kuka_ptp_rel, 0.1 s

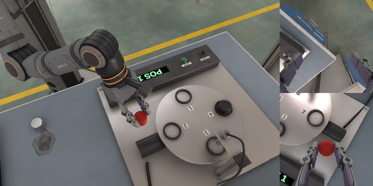R joints 24 19 99 13 -98 -163, 596 -333 140, 41 -11 -90, -28 -96 -1, 37. L joints 56 0 60 0 -116 0, 641 217 186, 0 0 -100, 0 100 0, 106. Torso joints 722. Camera 708 -563 664, -23 48 -85, 93 37 -4

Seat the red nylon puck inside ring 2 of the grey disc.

R: PTP_REL {A1 3.02, A2 -1.40, A3 -4.21, A4 -1.91, A5 1.15, A6 -0.16}
R: GRIP(0.3)
L: PTP_REL {A1 -0.03, A2 -0.01, A3 0.09, A4 -0.01, A5 -0.04, A6 0.00}
